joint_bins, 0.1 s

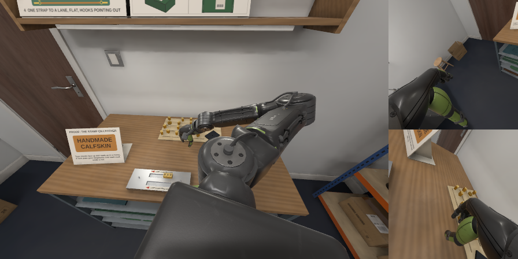R joints 88 124 -115 127 46 -37 47, 250 -508 71, 2 1 -100, 92 -39 1, 20, tips 15 22 125, 15 72 126, 6 44 74, -10 40 66, -21 39 59. L joints 106 85 -60 124 93 -98 39, 348 351 385, 0 0 -100, -100 0 0, 96, tips 15 12 123, 21 -106 124, 4 -106 125, -13 -107 122, -28 -104 102. Torso joints 422. Base. Head -70 42. Camera 47 -79 598, 25 -69 -67, -94 -34 0

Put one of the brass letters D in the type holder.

141 127 122 129 116 104 152 53 128 128 128 128 128 128 128 128 128 128 128 128 128 128 128 129 127 128 127 128 127 128 255 128 128 128 128 128 128 128 128 128 128 128 128 128 128 128 127 128 128 128 128 128
